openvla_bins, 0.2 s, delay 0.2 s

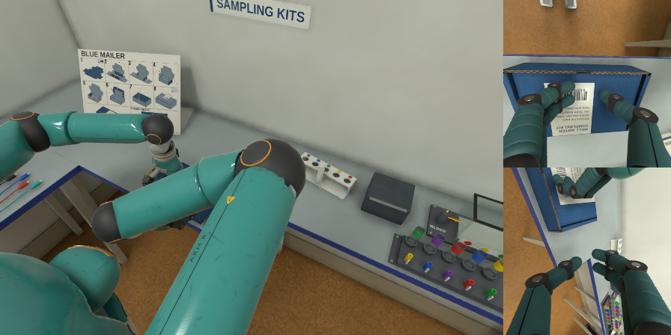R -137 96 696, 43 1 90, 43 -88 -19, 14, tips 0 -16 145, 12 15 146, -12 15 147. L -236 57 837, -7 63 78, -86 -44 28, 36, tips 0 28 145, 12 -26 146, -12 -26 147. Base. Camera 724, -1 -69 -72

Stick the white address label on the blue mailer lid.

128 128 128 128 128 128 30 128 128 128 128 128 128 128 128 128 117 114 125 125 138 118 74 128 128 128 128 128 128 128 128 128 128 128 128
